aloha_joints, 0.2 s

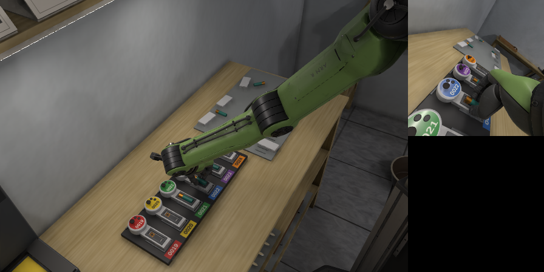R joints 19 27 41 -90 136, 333 -491 49, 0 0 -100, -88 -48 0, 16, tips 15 30 124, 23 61 125, 6 61 125, -10 44 55. Torso joints 884. Base. Camera 582 170 918, -28 -66 -70, -90 43 -5
[0.325, 0.465, 0.719, -1.576, 2.368, 0.16, 0.015, 0.030, 0.124, 0.023, 0.061, 0.125, 0.006, 0.061, 0.125, -0.010, 0.044, 0.055, 0.884, 0.000, 0.000, 0.000]

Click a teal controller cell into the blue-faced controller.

[0.327, 0.464, 0.717, -1.575, 2.368, 0.17, 0.015, 0.031, 0.124, 0.023, 0.062, 0.125, 0.006, 0.062, 0.125, -0.010, 0.044, 0.055, 0.884, 0.000, 0.000, 0.000]
